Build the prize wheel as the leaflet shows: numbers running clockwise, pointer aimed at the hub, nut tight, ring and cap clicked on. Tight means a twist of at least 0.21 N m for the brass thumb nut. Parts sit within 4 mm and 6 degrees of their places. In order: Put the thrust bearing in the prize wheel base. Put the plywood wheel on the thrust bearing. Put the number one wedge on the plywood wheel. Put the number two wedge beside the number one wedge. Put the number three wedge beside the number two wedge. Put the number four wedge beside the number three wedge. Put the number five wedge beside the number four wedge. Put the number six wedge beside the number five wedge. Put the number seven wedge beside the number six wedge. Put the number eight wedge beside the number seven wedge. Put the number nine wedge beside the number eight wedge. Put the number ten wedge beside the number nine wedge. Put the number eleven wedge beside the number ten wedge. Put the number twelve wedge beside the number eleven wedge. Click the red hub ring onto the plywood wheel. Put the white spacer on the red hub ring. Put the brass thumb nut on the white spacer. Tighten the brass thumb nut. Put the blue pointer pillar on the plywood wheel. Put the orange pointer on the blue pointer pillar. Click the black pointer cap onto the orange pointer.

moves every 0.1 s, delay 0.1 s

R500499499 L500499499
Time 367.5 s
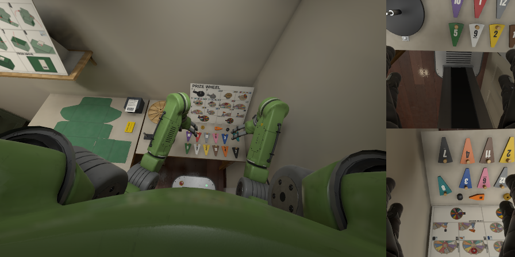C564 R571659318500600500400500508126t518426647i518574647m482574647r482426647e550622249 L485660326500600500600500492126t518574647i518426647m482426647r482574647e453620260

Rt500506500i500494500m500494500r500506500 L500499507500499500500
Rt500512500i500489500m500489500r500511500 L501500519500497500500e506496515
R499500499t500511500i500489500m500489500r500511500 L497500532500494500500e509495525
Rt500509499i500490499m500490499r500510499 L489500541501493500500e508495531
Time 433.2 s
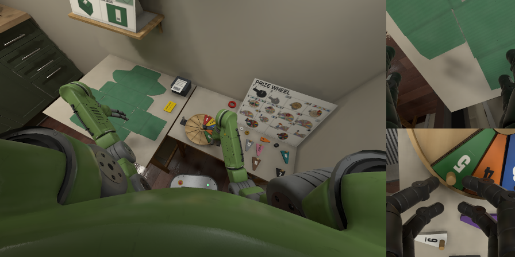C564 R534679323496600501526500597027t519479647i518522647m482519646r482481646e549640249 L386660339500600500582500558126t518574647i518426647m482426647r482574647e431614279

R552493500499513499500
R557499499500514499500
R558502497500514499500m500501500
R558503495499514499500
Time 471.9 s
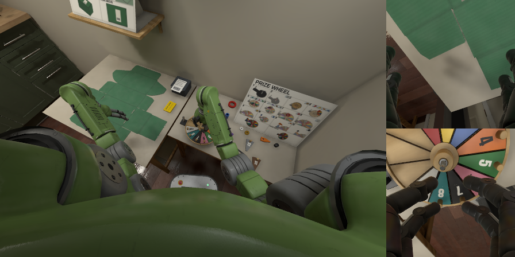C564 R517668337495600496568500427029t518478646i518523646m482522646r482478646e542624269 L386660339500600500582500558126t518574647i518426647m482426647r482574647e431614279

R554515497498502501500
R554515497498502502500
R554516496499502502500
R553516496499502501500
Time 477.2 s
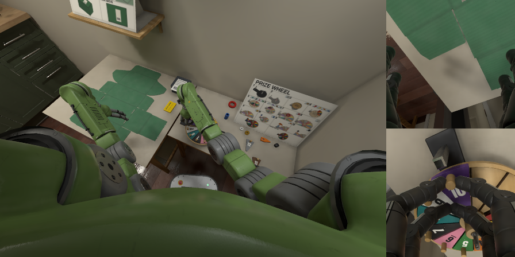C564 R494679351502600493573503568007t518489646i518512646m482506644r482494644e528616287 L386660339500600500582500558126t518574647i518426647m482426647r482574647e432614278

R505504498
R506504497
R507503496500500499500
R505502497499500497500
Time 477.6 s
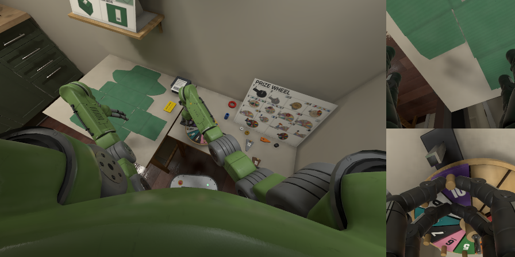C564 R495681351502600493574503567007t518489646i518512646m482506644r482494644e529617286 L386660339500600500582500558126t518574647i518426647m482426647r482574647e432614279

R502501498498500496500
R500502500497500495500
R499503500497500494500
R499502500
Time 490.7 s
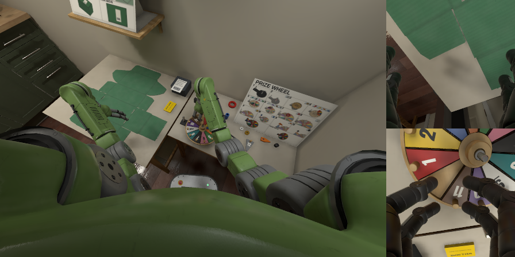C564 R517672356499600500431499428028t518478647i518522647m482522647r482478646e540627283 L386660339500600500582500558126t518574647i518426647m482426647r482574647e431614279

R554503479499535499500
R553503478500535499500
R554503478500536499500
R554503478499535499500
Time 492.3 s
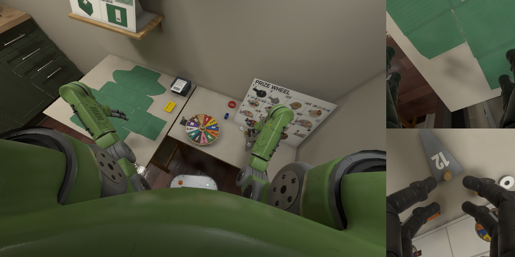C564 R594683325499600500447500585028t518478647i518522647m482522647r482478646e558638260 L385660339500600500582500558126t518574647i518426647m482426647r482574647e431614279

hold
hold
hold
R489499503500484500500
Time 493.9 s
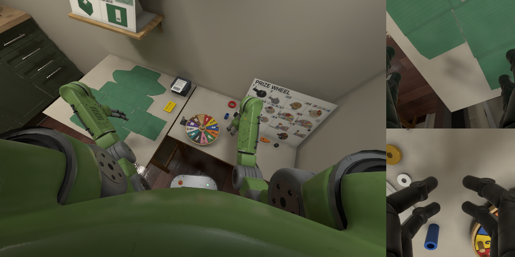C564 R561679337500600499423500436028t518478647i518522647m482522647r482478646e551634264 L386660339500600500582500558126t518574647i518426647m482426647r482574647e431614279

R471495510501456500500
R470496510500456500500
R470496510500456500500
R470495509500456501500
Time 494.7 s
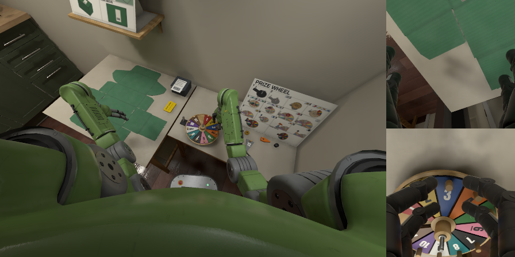C564 R536676346501600500538500408028t518478647i518522647m482522647r482478646e545628272 L386660339500600500582500558126t518574647i518426647m482426647r482574647e431614279

R470495510500456501500
R470496510501456501500
R470496509501456501500
R471495509501456500500
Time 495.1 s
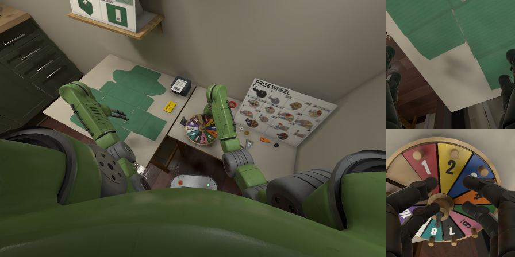C564 R523674351500600500586500449028t518478647i518522647m482522647r482478646e541625278 L386660339500600500582500558126t518574647i518426647m482426647r482574647e431614279

R471495509500456500500
R471496510500456501500
R471498510500457501500
R475502508501463501500
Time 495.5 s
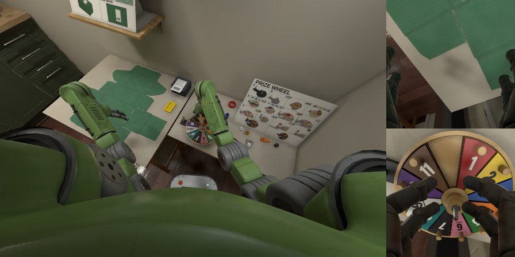C564 R510673355500600499600500510028t518478647i518522647m482522647r482478646e535620284 L386660339500600500582500558126t518574647i518426647m482426647r482574647e432614279

R480505506501472501500
R490504503501484501500
R497501500
hold
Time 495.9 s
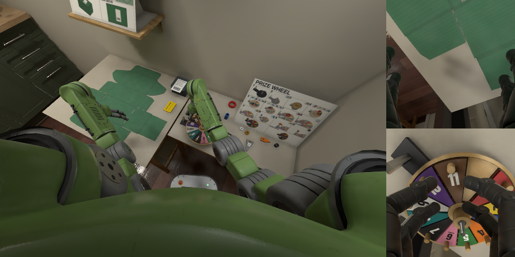C564 R503674358500600500590500543028t518478647i518522647m482522647r482478646e533618286 L386660338500600500582500558126t518574647i518426647m482426647r482574647e432614278

hold
R501508502t500503500i500497500m500497500r500502500
R501517504t500505500i500495500m500495500r500504500
R501521502t500505500i500495500m500495500
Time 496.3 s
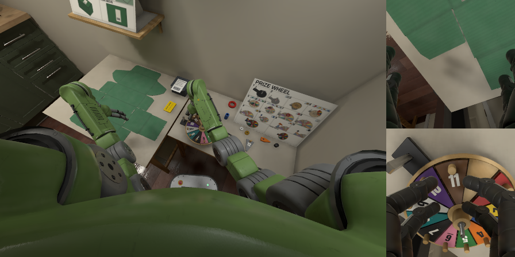C564 R503677359500600500590500543025t518479647i518521647m482521647r482479646e532619287 L386660339500600500582500558126t518574647i518426647m482426647r482574647e432614279

R501519500t500505500i500495500m500495500r500504500
R501512499t500505500i500495500m500495500r500504500
Rt500505500i500495500m500495500r500504500
Rt500505500i500495500m500495500r500504500
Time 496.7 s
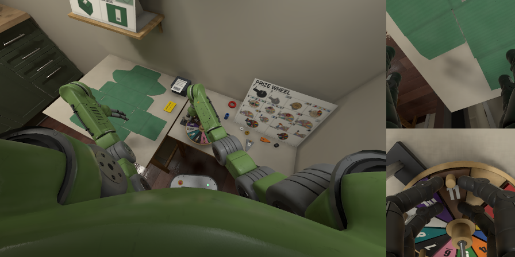C564 R503683359500600500590500543013t518486647i518515647m482515647r482484646e533621287 L386660338500600500582500558126t518574647i518426647m482426647r482574647e432614278

Ri500495500m500496500r500504500
Rt500500499i500499500m500497500r500504501
Rt500502499i500497499m500499500r500502500
Rt500506498i500491497m500494498r500505498
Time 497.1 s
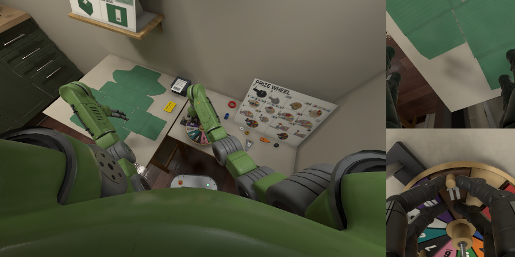C564 R503683359500600500590500543010t518487647i518513648m482510647r482488647e533621287 L386660339500600500582500558126t518574647i518426647m482426647r482574647e432614279

Rt500511496i500485494m500488495r500510495
Rt500513494i500481491m500485492r500513493
Rt500512495i500483492m500489494r500510495
R501498499t500511496i500484493m500492496r500508497
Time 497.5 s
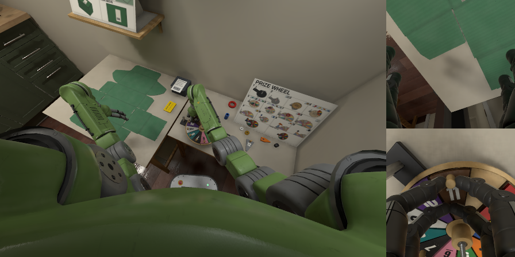C564 R503683359500600500590500543006t518489646i518512647m482504644r482493644e533621287 L386660339500600500582500558126t518574647i518426647m482426647r482574647e432614279

R500489500501500501500m500492496r500508497
R499481501503501502500t500511495r500508496
R498486503504501503500r500508496
R496497505505500503500t500510496i500486494m500494497r500506497
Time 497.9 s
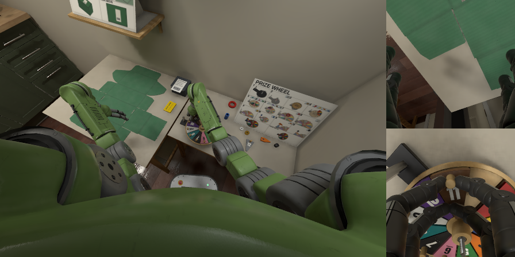C564 R503680359498600502591501542006t518489647i518512647m482504644r482493644e533620286 L386660338500600500582500558126t518574647i518426647m482426647r482574647e432614278

Rt500509496
R499501501
hold
hold
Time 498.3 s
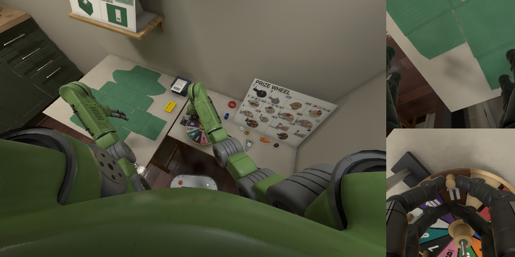C564 R502679361496600506591501542007t518489647i518512647m482505644r482493644e533621286 L386660339500600500582500558126t518574647i518426647m482426647r482574647e432614279

R502500497504499502500
R504500496506498503500
R504502496505499503500
R502503498
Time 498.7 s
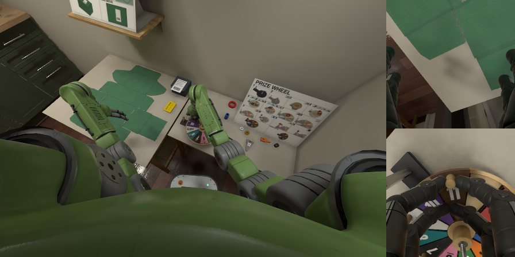C564 R502679361493599511590501544007t518489647i518512647m482505644r482493644e535624281 L386660339500600500582500558126t518574647i518426647m482426647r482574647e432614278

R502506498
R502506498
R503505495
R504503493499500499500
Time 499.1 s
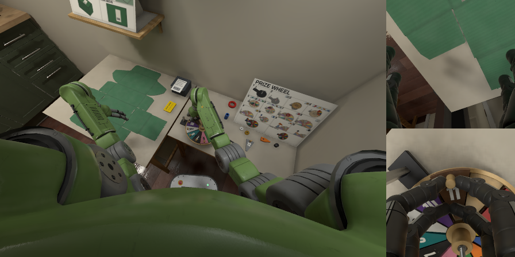C564 R503682360492599512590502543007t518489647i518512647m482505644r482493644e536625281 L386660339500600500582500558126t518574647i518426647m482426647r482574647e432614279

R504502494498500498500
R502501498497500498500
R501503500495500497500
R500504500494500496500
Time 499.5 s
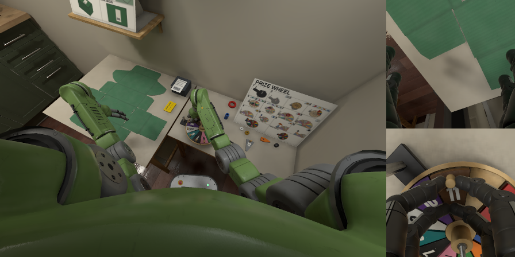C564 R504683359495599509590501543007t519489647i518512647m482505644r482493644e535624282 L386660339500600500582500558126t518574647i518426647m482426647r482574647e432614279

R500502500
hold
hold
hold
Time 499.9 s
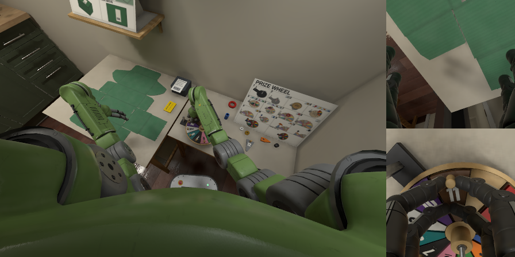C564 R504684359498600504590500543007t519489647i518512647m482505644r482493644e534622284 L386660338500600500582500558126t518574647i518426647m482426647r482574647e432614278

hold
R501501499t500507497i500490496m500495498r500505498
Rt500502499i500497499m500499499r500501499
Rt500499500i500501500m500501500r500499500
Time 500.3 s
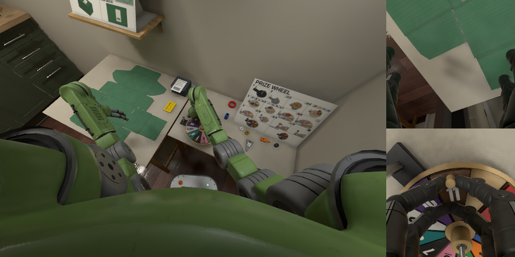C564 R504684359498600504590500543007t519489647i518512647m482505644r482492644e534623284 L386660339500600500582500558126t518574647i518426647m482426647r482574647e432614279

Rt500499500i500501500m500501500r500499500
Rt500498500i500502500m500502500r500498500
Rt500498500i500502500m500502500r500497500
Rt500494500i500507500m500508501r500493501
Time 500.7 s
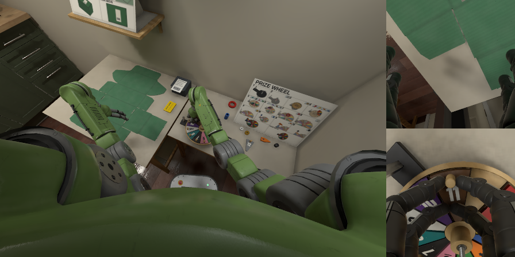C564 R504684359498600504590500543011t519487647i518514647m482507644r482490644e534623284 L386660339500600500582500558126t518574647i518426647m482426647r482574647e432614279

R502492499500502500500t500491500i500511500m500513502r500489502
R504480498500507500500i500511500m500512502
R513476494500518500500i500506499m500509501r500494501
R527482489499532500500i500500499r500497501
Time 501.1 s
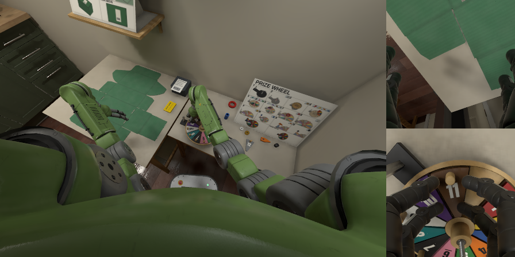C564 R505679358498600505593500537030t519478647i518524647m482519646r482480646e535622283 L386660339500600500582500558126t518574647i518426647m482426647r482574647e432614278

R538491486499541500500i500498500r500498501
R541496485499544500500
R542499485499545500500r500499500
R542500485498545500500
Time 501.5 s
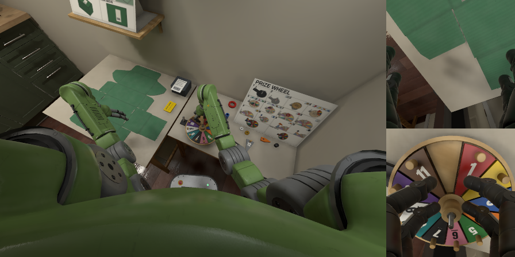C564 R519675353500600504598501481030t519477647i518523647m482522646r482478647e541625276 L386660339500600500582500558126t518574647i518426647m482426647r482574647e431614279

R542501485498545499500
R541501485499545499500
R541501484499545500500
R542501484499544500500
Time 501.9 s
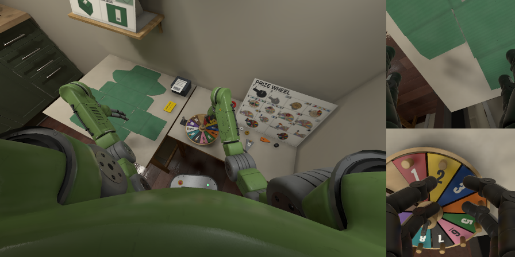C564 R534676348502600503573500432029t519477647i518523647m482522646r482478647e545627271 L386660339500600500582500558126t518574647i518426647m482426647r482574647e431614279

R542501484499544500500
R542501485499544500500
R542501485500544500500
R542501485500544500500
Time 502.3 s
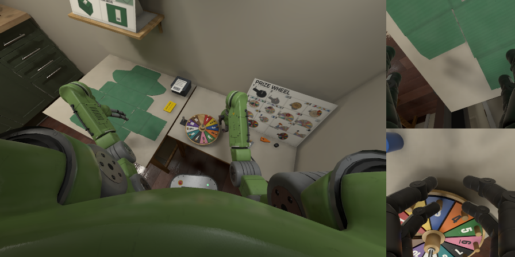C564 R553676341501600500511500401029t519477647i518523647m482522646r482478647e550630265 L385660339500600500582500558126t518574647i518426647m482426647r482574647e431614279

R541501484499544500500
R541501485499544500500
R541501485500544500500
R541501485500544500500
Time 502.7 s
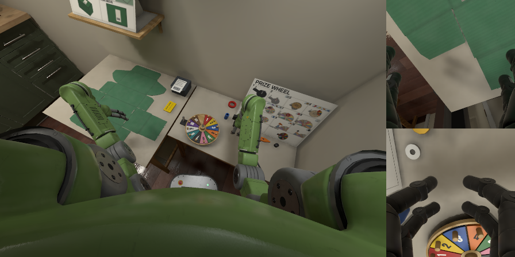C564 R567677336501600499456500410029t519477647i518523647m482522646r482478647e553632262 L385660339500600500582500558126t518574647i518426647m482426647r482574647e431614279

R540502485500543500500
R540505485500544499500
R533511487500538499500
R523517491500529500500
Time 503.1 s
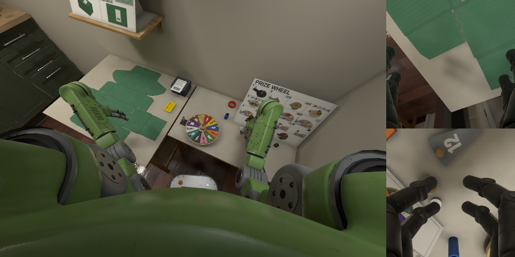C564 R586678329500600500408500460029t519477647i518523647m482522646r482478647e556634260 L385660339500600500582500558126t518574647i518426647m482426647r482574647e431614279

R512515495500518500500
hold
R500501499
hold
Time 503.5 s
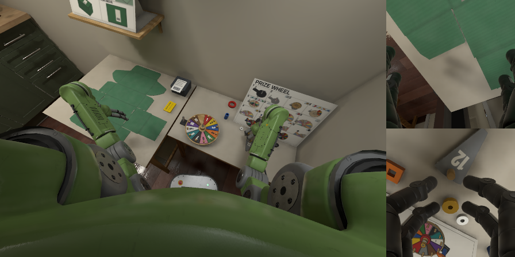C564 R590683327500600500402499481029t519477647i518523647m482522646r482478647e556636260 L385660339500600500582500558126t518574647i518426647m482426647r482574647e431614279

hold
hold
R500508499t500504500i500496500m500497500r500503500
R500515499t500506500i500495500m500495500r500505500
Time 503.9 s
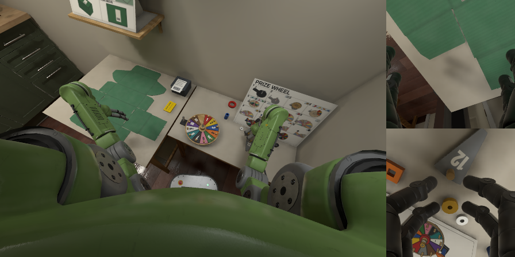C564 R590683327500600500402500481029t519477647i518522647m482522646r482478647e556636260 L385660339500600500582500558126t518574647i518426647m482426647r482574647e431614279

R500517499t500506500i500495500r500505500
R501513500t500506500i500495500m500495500r500505500
R500507499t500506500i500495500m500495500r500505500
Rt500506500i500495500m500495500r500505500
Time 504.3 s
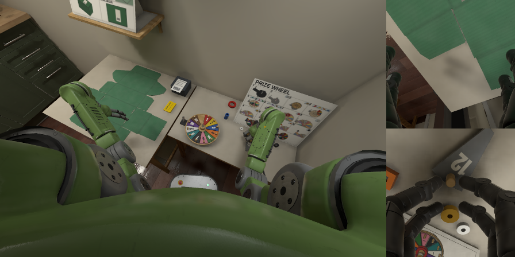C564 R590689327500600500402500481017t519484647i518517647m482517646r482483647e556637259 L385660339500600500582500558126t518574647i518426647m482426647r482574647e431614279

R500500499i500495500m500495500r500505500
Ri500499500m500498500r500502500
Rt500505498i500493497m500495498r500506498
Rt500509495i500486494m500490495r500511495
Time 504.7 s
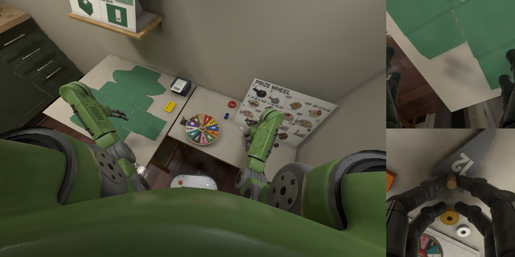C564 R590690327500600500402500481009t519489647i518514647m482512646r482488647e556637259 L385660339500600500582500558126t518574647i518426647m482426647r482574647e431614279

Rt500511495i500484493m500488494r500512494
Rt500510496
Rt500511495i500483493m500491496r500509496
Rt500512495i500482492m500490496r500509496
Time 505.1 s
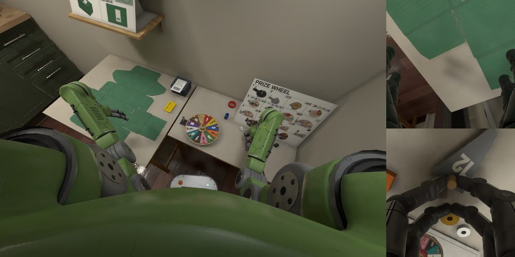C564 R590690327500600500402500481007t519490647i518513646m482506643r482494644e556637259 L385660339500600500582500558126t518574647i518426647m482426647r482574647e431614279

R500497499
R497488501500499500500
R491477504501497499500
R477474512501495499500t500511495i500483493m500492496
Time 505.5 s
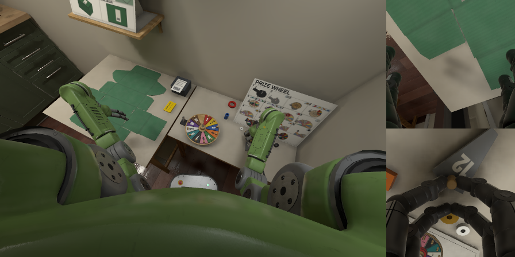C564 R589687328500600500402500480006t519490647i518513646m482506644r482494644e556636259 L385660339500600500582500558126t518574647i518426647m482426647r482574647e431614279

R464478520501493500500
R456485524501491500500
R454489526501491500500
R453491526501491500500i500484494m500492497r500508497
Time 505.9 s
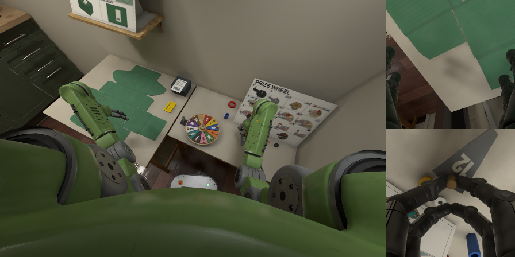C564 R577679335501600502404502471006t519490647i518513646m482506644r482494644e554635263 L385660339500600500582500558126t518574647i518426647m482426647r482574647e431614279

R453491526501491500500
R453492526502491501500
R453492526502491501500t500510496m500493497
R453492526502491501500t500509496i500486494m500494497r500507497
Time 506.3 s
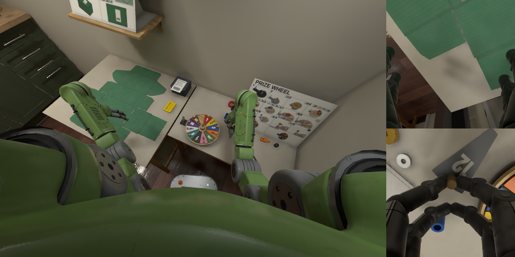C564 R555676348502600503410503457007t519490647i518513647m482506644r482494644e550633272 L386660339500600500582500558126t518574647i518426647m482426647r482574647e431614279

R453492526502491500500r500506497
R453492526502491500500t500508497i500487495m500495498r500505498
R453491526502491501500m500496498
R453491526502491501500i500488495
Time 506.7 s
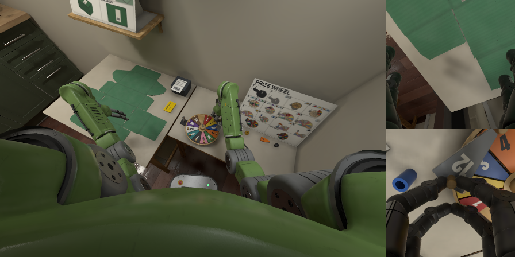C564 R535673359502600505416504446007t519490647i518513647m482506644r482494644e543629283 L386660339500600500582500558126t518574647i518426647m482426647r482574647e431614279

R454493526502491501500r500504498
R456501525502491501500i500489495m500496498
R460508523502492501500t500507497m500497499
R473517515502494501500i500489496
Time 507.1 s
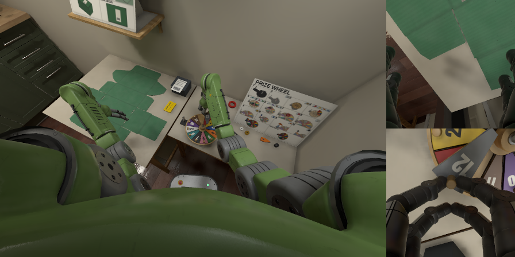C564 R516672370501600507423505436007t519490647i518513647m482506644r482494644e535622294 L386660339500600500582500558126t518574647i518426647m482426647r482574647e432614278

R488521507502496501500
R498515501
hold
R502500499
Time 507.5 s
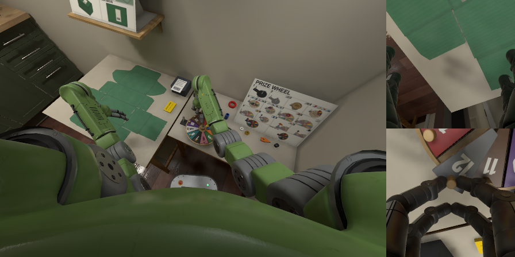C564 R510678373500600508427506432007t519490647i518513647m482507644r482494644e534622294 L386660338500600500582500558126t518574647i518426647m482426647r482574647e432614278

hold
R501500499501499500500
R502501499501497500500
R502503498500496501500
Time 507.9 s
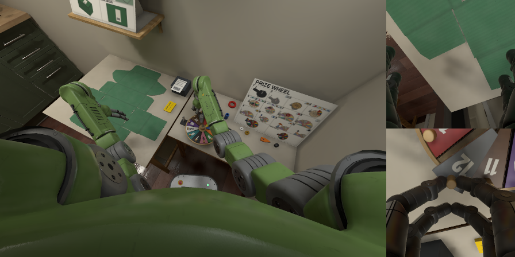C564 R510679373500600509427506432007t519490647i518513647m482507644r482494644e534623294 L386660338500600500582500558126t518574647i518426647m482426647r482574647e432614278

R502504497
R502504496
R501503494
R501502493499500500500
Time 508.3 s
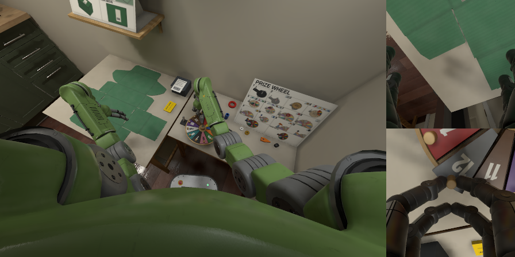C564 R511680372499600509429505429007t519490647i518513647m482507644r482494644e534624293 L386660338500600500582500558126t518574647i518426647m482426647r482574647e432614278

R501503494497500500500
R501504497495500500500
R501504500494500500500
R501504501494500499500
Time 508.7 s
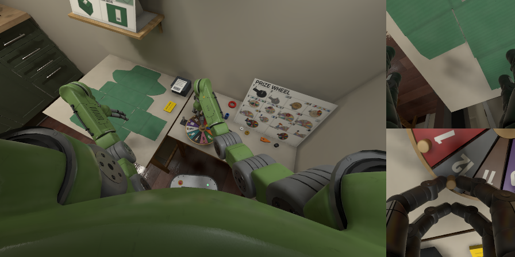C564 R511682371499600505429503429007t519490647i518513647m482507644r482494644e534623294 L386660339500600500582500558126t518574647i518426647m482426647r482574647e432614279

R501503500496500500500
R500500499498500500500
hold
hold
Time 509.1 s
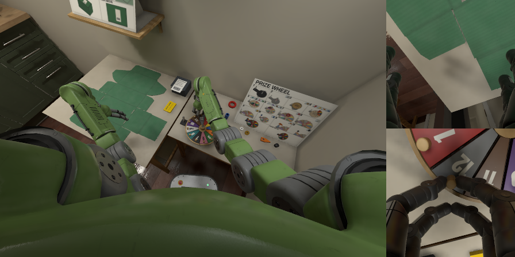C564 R511683371500600498429499429007t519490647i518513647m482507644r482494644e534620297 L386660338500600500582500558126t518574647i518426647m482426647r482574647e432614278

R501500499t500506498i500492497m500497499r500503499
Rt500502499i500497499m500499500r500501500
R501500499t500499500i500501500m500501500r500499500
R501500499t500499500i500501500m500501500r500499500
